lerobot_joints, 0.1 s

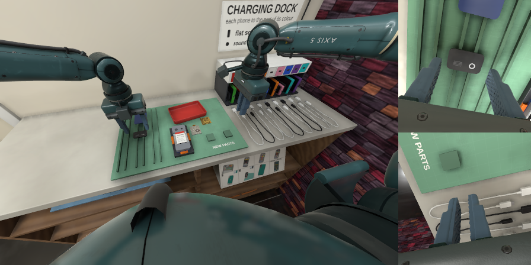R joints 123 55 -118 110 -73 84 -41, 425 -259 108, 1 0 -100, 100 1 1, 12. L joints 115 24 -122 91 114 -70 57, 488 110 52, 0 -1 -100, 1 -100 1, 59. Torso joints 247. Base. Head -15 47. Camera 106 -21 394, 65 -18 -74, -26 -97 0
{"right_j1.pos": 123.5, "right_j2.pos": 55.3, "right_j3.pos": -117.8, "right_j4.pos": 110.2, "right_j5.pos": -72.9, "right_j6.pos": 84.0, "right_j7.pos": -41.0, "right_grip.pos": 11, "left_j1.pos": 115.2, "left_j2.pos": 24.0, "left_j3.pos": -122.0, "left_j4.pos": 91.3, "left_j5.pos": 114.4, "left_j6.pos": -69.6, "left_j7.pos": 57.2, "left_grip.pos": 53, "t1.pos": 246.6, "forward.pos": 0.0, "left.pos": 0.0, "turn_left.pos": 0.0, "pan.pos": -15.1, "tilt.pos": 47.4}

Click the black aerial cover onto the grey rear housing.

{"right_j1.pos": 123.5, "right_j2.pos": 55.3, "right_j3.pos": -117.8, "right_j4.pos": 110.2, "right_j5.pos": -72.9, "right_j6.pos": 84.0, "right_j7.pos": -41.0, "right_grip.pos": 11, "left_j1.pos": 113.4, "left_j2.pos": 23.6, "left_j3.pos": -122.4, "left_j4.pos": 90.9, "left_j5.pos": 113.1, "left_j6.pos": -68.3, "left_j7.pos": 57.5, "left_grip.pos": 53, "t1.pos": 246.6, "forward.pos": -0.1, "left.pos": -0.2, "turn_left.pos": 0.0, "pan.pos": -15.0, "tilt.pos": 47.4}
